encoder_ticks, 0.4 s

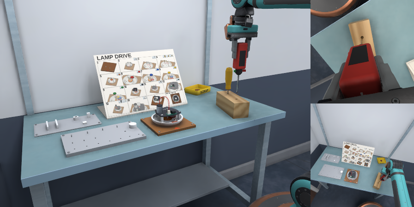R joints 43 -20 107 0 92 21, 348 -266 263, 1 -2 -100, 89 45 0, 42. Base. Camera 369 840 410, 29 -90 -32, -95 -30 -3
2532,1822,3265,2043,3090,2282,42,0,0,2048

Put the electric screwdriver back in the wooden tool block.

2532,1818,3309,2043,3050,2283,32,0,0,2048
